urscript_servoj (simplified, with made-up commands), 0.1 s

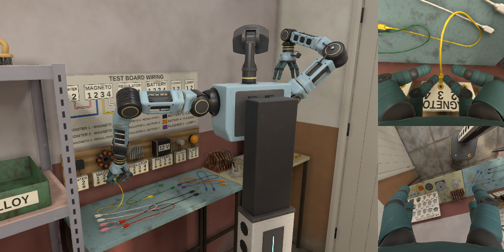R joints 32 140 -4 106 143 -108 -82, 266 -392 625, 0 0 -100, 0 100 0, 112, tips 19 -66 131, 19 66 131, -19 66 131, -19 -66 131. L joints 11 98 -59 100 71 -23 -50, 363 546 122, 34 10 -93, -32 95 -1, 29, tips 19 23 109, 19 -23 109, -19 -11 133, -19 11 133. Torso joints 852. Base. Camera -946 686 692, 90 -37 -22, -38 -93 -1
right: servoj([0.5655, 2.4431, -0.0672, 1.8479, 2.4922, -1.8786, -1.4373])
right: rq_move(0)
right: set_thumb([0.019, -0.066, 0.131])
right: set_index([0.019, 0.066, 0.131])
right: set_middle([-0.019, 0.066, 0.131])
right: set_ring([-0.019, -0.066, 0.131])
left: servoj([0.1930, 1.7026, -1.0291, 1.7380, 1.2445, -0.4056, -0.8761])
left: rq_move(188)
left: set_thumb([0.019, 0.023, 0.109])
left: set_index([0.019, -0.023, 0.109])
left: set_middle([-0.019, -0.011, 0.133])
left: set_ring([-0.019, 0.011, 0.133])
set_torso([0.852])
set_base([0.000, 0.000, 0.0000])

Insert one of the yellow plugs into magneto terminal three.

left: servoj([0.1991, 1.6843, -1.0140, 1.7142, 1.2615, -0.4229, -0.9124])
left: rq_move(187)
left: set_index([0.019, -0.024, 0.109])
left: set_middle([-0.019, 0.006, 0.125])
left: set_ring([-0.019, -0.006, 0.125])
